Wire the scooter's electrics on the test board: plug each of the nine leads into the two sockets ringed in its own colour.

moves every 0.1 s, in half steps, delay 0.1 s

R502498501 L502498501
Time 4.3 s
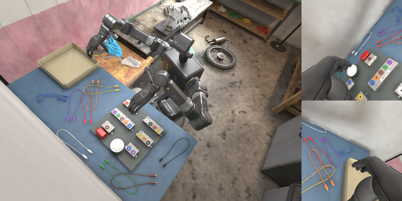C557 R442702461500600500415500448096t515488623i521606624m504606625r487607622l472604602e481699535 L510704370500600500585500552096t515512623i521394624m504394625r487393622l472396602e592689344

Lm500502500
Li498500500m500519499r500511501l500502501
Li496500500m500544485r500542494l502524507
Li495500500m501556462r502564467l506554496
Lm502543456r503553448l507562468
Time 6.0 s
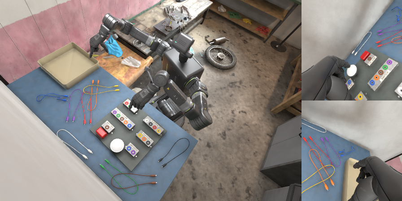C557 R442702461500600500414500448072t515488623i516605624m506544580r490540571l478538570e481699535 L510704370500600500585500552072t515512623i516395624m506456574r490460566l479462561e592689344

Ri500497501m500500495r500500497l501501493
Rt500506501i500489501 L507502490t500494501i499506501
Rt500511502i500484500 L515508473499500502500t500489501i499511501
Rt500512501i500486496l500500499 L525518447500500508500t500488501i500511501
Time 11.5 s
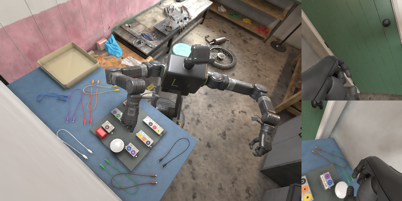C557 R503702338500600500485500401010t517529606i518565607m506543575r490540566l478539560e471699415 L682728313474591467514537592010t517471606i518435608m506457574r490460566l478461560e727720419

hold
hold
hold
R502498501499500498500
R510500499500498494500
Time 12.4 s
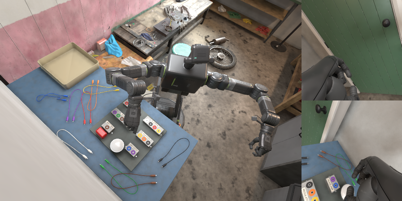C557 R509703336509600501487502401010t517529606i518565607m506543575r490540566l478539560e471699415 L681728313474591467514537592010t517471606i518435608m506457574r490460566l478461560e727720419

R557506490502496470500e505498495
R566506490505498465500e507494494
R572502490506498461500e508494492
R577496493508500454500e506498492
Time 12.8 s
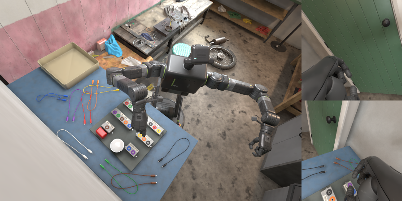C557 R520705334527596504490507401010t517529606i518565607m506543575r490540566l478539560e472698413 L681729313474591467514537592010t517471606i518435608m506457574r490460566l478461560e727720418

R581494494511502449500e507498490
R583490493515504444500e507496494
R585484491519508441500e510492491
R582474490524512435500e510492491
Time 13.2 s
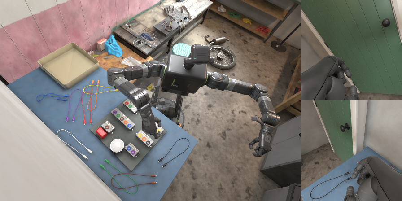C557 R542703333563576512493521402010t517529606i518565607m506543575r490540566l478539560e474697411 L681729313474591467514537592010t517471606i518435608m506457574r490460566l478461560e727720419

R580464488527516432500e511496487
R570460483532518429500e511498487
R560456475538522427500e513494486
R551448465543526424500e515492486
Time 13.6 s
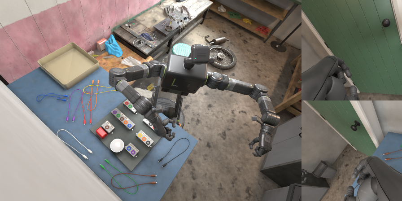C557 R559694329593533515498545410010t517529606i518565607m506543575r490540566l478539560e477696409 L682728313474591467514537592010t517471606i518435608m506457574r490460566l478461560e727720419

R545444459545526423500e517492485
R538446450546526421500e519496480
R536444444550526420500e525498472
R535450438554526419500e530502467
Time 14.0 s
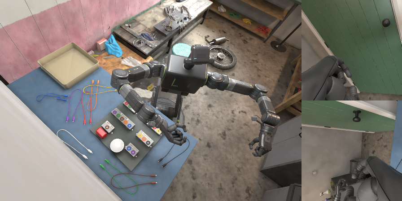C557 R570680318597475497516570430010t517529606i518565607m506543575r490540566l478539560e480694405 L681728313474591467514537592010t517471606i518435608m506457574r490460566l478461560e727720418

R532464435557526420500e533506464
R527480432561526421500e539506460
R519500428568528423500e540504464
R513520428575530425500e542504463
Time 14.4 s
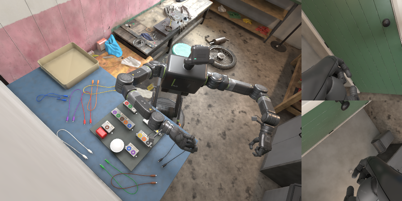C557 R575673302566436460549576458010t517529606i518565607m506543575r490540566l478539560e488695398 L682728312474591467514537592010t517471606i518435608m506457574r490460566l478461560e727721418

R508540431579530426500
R499548438582530423500
R491548444587532416500e545488477
R482530457582532413500e541484482
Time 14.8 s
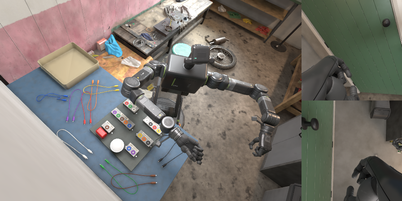C557 R575682285518452414581557485010t517529606i518565607m506543575r490540566l478539560e497694391 L682728313474591467514537592010t517471606i518435608m506457574r490460566l478461560e727720419

R475518470577530410500e538476487
R467506480568532410500e531470498
R459518487568536410500e525472501
R452524493565538413500e518476503
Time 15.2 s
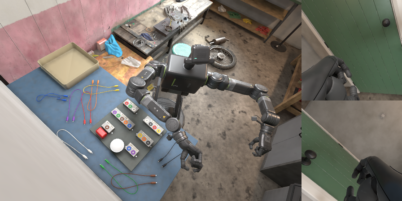C557 R569688278484500401598511484010t517529606i518565607m506543575r490540566l478539560e504690389 L681729313474591467514537592010t517471606i518435608m506457574r490460566l478461560e727720419

R444534501564542416500e510480506
R442544508560544423500e505486505
R444546516557542430500e500490506
R453546524555540435500e497494505
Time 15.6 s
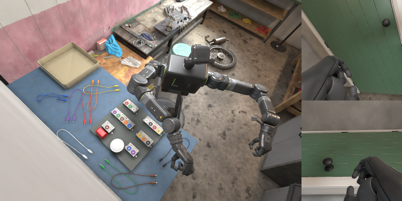C557 R557700279475563426578468446010t517529606i518565607m506543575r490540566l478539560e506685391 L681728313474591467514537592010t517471606i518435608m506457574r490460566l478461560e727720419

R462538529550538440500e499490504
R469532531548536443500e497494505
R476522532543534446500e497494505
R482522532540530451500e497498503
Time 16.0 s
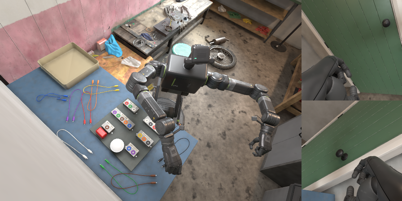C557 R550709285494592461544467416010t517529606i518565607m506543575r490540566l478539560e505684392 L681728313474591467514537592010t517471606i518435608m506457574r490460566l478461560e727720419

R486516531538528456500e497498503
R487508528533524462500e495500504
R491506527530520467500e499498502
R492504523525518470500e497500503
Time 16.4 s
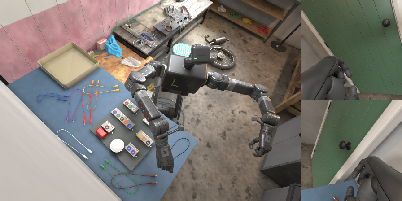C557 R548713292518597485517482403010t517529606i518565607m506543575r490540566l478539560e503683394 L681728313474591467514537592010t517471606i518435608m506457574r490460566l478461560e727720419

R493498521522516473500e497498503
R493500519519512478500
R496496516514508484500
R497500511511506489500
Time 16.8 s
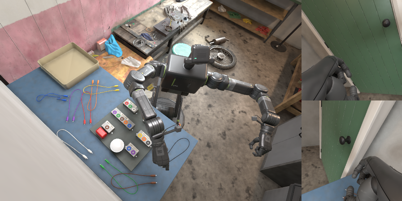C557 R548713296534594498505496400010t517529606i518565607m506543575r490540566l478539560e502683394 L681728313474591467514537592010t517471606i518435608m506457574r490460566l478461560e727720419

R498498509506504492500
R499498504503502495500
hold
hold
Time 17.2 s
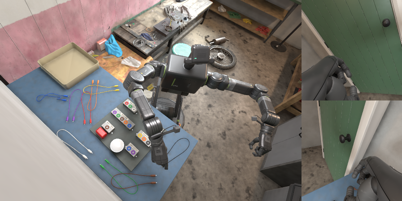C557 R548713297539592501502500400010t517529606i518565607m506543575r490540566l478539560e501684394 L681728313474591467514537592010t517471606i518435608m506457574r490460566l478461560e727720419

hold
R494514502
R489534499e493510498
R481560493e488520495
R478576487
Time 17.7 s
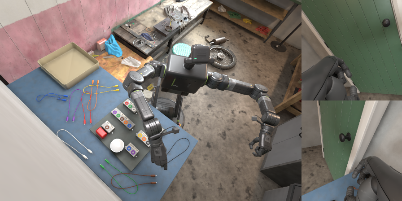C557 R547717297539592501502500400010t517529606i518565607m506543575r490540566l478539560e500685394 L682728313474591467514537592010t517471606i518435608m506457574r490460566l478461560e727720419

R476586488
R476588490
R476588488
R478588487e495538489
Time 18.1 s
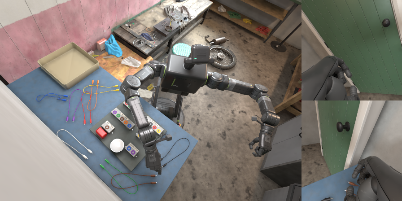C557 R543732294539592501502500400010t517529606i518565607m506543575r490540566l478539560e496693392 L681728312474591467514537592010t517471606i518435608m506457574r490460566l478461560e727720419

R476588488e496542487
R479584491
R484576494
R488562495
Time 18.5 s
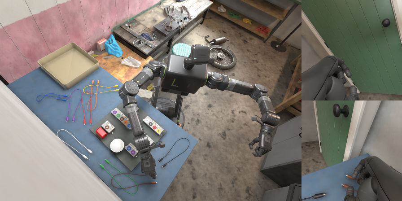C557 R538753291539592501503500400010t517529606i518565607m506543575r490540566l478539560e495702390 L682729313474591467514537592010t517471606i518435608m506457574r490460566l478461560e727720419

R494544500
R496526501
R499512502
R499502502
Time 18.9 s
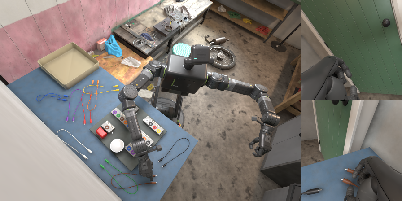C557 R537764290539592501502500400010t517529606i518565607m506543575r490540566l478539560e494709389 L681728313474591467514537592010t517471606i518435608m506457574r490460566l478461560e727720419

R499498502501500502500
hold
hold
R505504495499502498500
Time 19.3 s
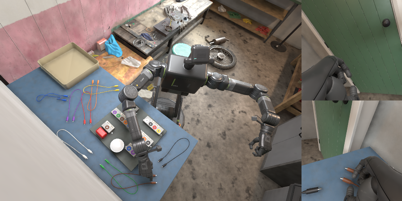C557 R537765290538592501502500400010t517529606i518565607m506543575r490540566l478539560e494709388 L682728313474591467514537592010t517471606i518435608m506457574r490460566l478461560e727720419

R508512485499506498500
R512518482499506498500
R510518483500504500500
R504526491500504500500
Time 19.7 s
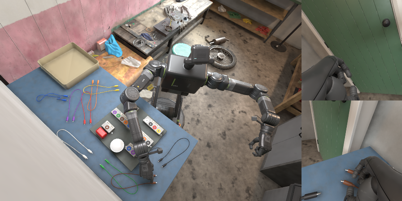C557 R539767287539592500500500400010t517529606i518565607m506543575r490540566l478539560e497711386 L681728313474591467514537592010t517471606i518435608m506457574r490460566l478461560e727720419

R501532498e510514493
R499530502e505512496
R499520504e503510497
R498512507e498506501
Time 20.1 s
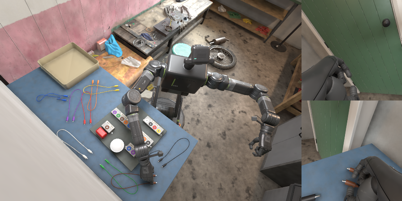C557 R539773286539592499498500400010t517529606i518565607m506543575r490540566l478539560e499714385 L681728313474591467514537592010t517471606i518435608m506457574r490460566l478461560e727720419

R498504507
R498504509
R498504509
R498506509
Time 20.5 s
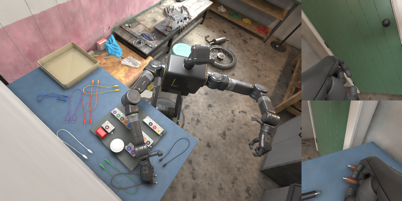C557 R539776287539592499498500400010t517529606i518565607m506543575r490540566l478539560e499714385 L681728313474591467514537592010t517471606i518435608m506457574r490460566l478461560e727720419

R499504504
R499502504
Rt500499500
hold
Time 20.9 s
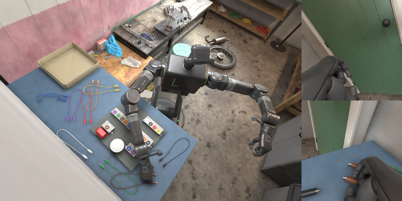C557 R539777287539592499498500400009t517530606i518565607m506543575r490540566l478539560e498714385 L682728313474591467514537592010t517471606i518435608m506457574r490460566l478461560e727720419

hold
R499498502t500504501i500496501
R499496502
Ri500495500
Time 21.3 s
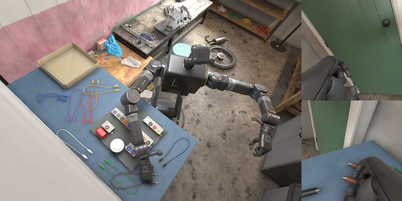C557 R539777288539592499498500400009t517530606i518564607m506543575r490540566l478539560e498714385 L682728313474591467514537592010t517471606i518435608m506457574r490460566l478461560e727720419

Rt500503500i501495500
Ri501495500
R501496502t500502500i501495500
R501490502t500499499i500498499
